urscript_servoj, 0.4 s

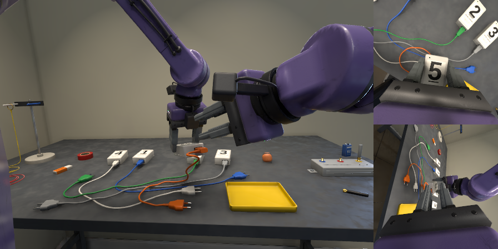R joints 98 35 70 120 107 6 -111, 397 120 219, 6 93 -37, 7 37 93, 23. L joints 143 18 14 113 -54 -53 -44, 492 290 131, 15 32 -94, 92 -39 1, 54. Torso joints 755. Camera 136 -118 287, 66 73 -18, 74 -68 -4
servoj([1.7022, 0.6068, 1.2236, 2.0894, 1.8749, 0.1122, -1.9362]) # right
rq_move(191) # right
servoj([2.4896, 0.3206, 0.2484, 1.9777, -0.9462, -0.9298, -0.7603]) # left
rq_move(107) # left
set_torso([0.755])

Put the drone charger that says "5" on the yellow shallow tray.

servoj([1.6656, 0.6673, 1.2668, 2.1211, 1.8764, 0.1667, -1.9959]) # right
servoj([2.3266, 0.0802, 0.4156, 1.7757, -1.0000, -0.9521, -0.7624]) # left
rq_move(134) # left
